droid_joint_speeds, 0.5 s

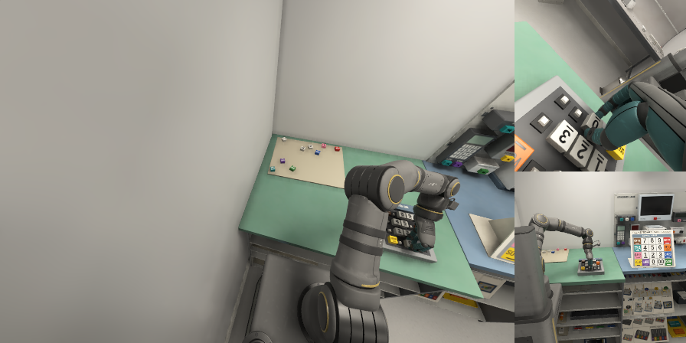R joints -7 52 -59 91 15 85 125, 321 -267 46, 0 0 -100, -100 1 0, 8, tips 13 25 104, 13 53 104, 6 38 53. Torso joints 471. Base. Camera 13 179 638, 62 16 -77, 26 -97 0

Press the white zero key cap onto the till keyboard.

[-0.02, -0.05, -0.04, -0.01, -0.04, 0.05, -0.01, 0.86, -0.008, -0.068, 0.029, -0.012, 0.063, 0.029, 0.000, 0.000, 0.000, 0.000, 0.000, 0.000, 0.000]
